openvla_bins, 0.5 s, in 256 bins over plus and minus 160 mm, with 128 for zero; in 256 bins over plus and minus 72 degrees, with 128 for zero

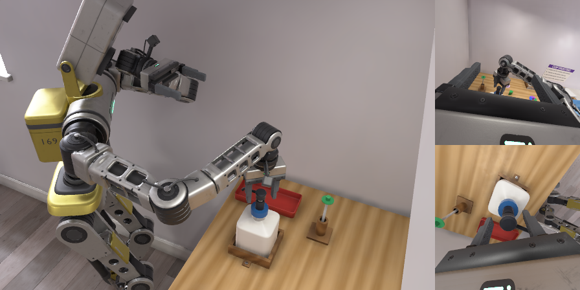R 124 144 1127, 0 79 61, -98 14 -17, 63. L -74 -158 1052, 86 36 -36, -50 50 -70, 110. Base. Camera 1020, 0 -79 -61

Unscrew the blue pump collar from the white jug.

127 154 147 128 128 128 146 128 128 128 128 128 128 255 128 128 128
